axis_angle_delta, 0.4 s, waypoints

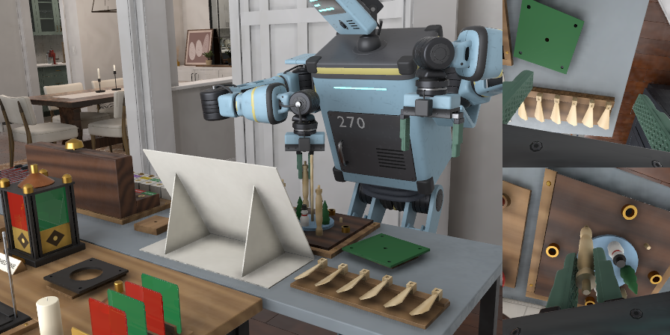R 336 -77 143, 0 0 -100, -51 86 0, 17. L 450 330 281, 0 0 -100, 11 99 0, 110. Base. Camera 1658 789 551, -76 -61 -24, -62 78 -4

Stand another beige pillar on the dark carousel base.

right position: 0.0 0.0 -0.6; rotation: 1.00 -0.04 0.01 0.2; gripper: 0.0
left position: 0.0 0.0 0.0
base: 0.1 0.0 0.0
